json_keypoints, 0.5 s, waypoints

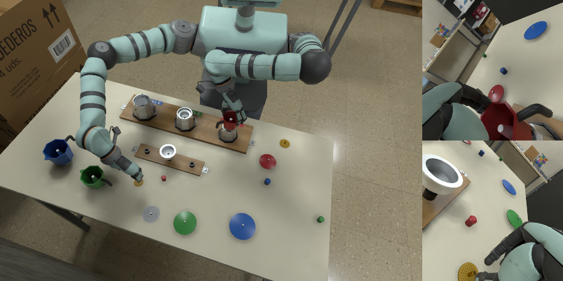R 614 -305 35, 0 0 -100, 39 92 0, 6, tips 13 26 104, 13 52 105, 5 37 63. L 377 -5 118, 0 0 -100, -58 -82 0, 51, tips 15 -8 105, 17 -71 105, 3 -71 105. Base. Camera 946 -39 821, -55 -3 -83, -12 99 4
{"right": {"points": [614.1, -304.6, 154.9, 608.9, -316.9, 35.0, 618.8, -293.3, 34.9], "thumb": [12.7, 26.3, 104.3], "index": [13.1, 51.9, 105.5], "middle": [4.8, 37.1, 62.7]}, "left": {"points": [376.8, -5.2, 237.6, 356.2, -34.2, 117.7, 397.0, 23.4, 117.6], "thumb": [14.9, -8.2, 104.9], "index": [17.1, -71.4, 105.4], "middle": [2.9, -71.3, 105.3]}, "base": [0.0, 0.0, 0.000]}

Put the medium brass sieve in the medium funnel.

{"right": {"points": [615.3, -302.9, 146.2, 610.0, -315.2, 26.2, 620.0, -291.5, 26.1], "thumb": [12.7, 26.7, 104.6], "index": [13.0, 51.8, 105.6], "middle": [4.7, 37.0, 62.7]}, "left": {"points": [376.9, -5.2, 237.9, 360.5, -28.2, 118.0, 392.8, 17.5, 117.8], "thumb": [15.9, -48.2, 92.9], "index": [17.5, -43.0, 99.5], "middle": [3.8, -55.4, 102.0]}}
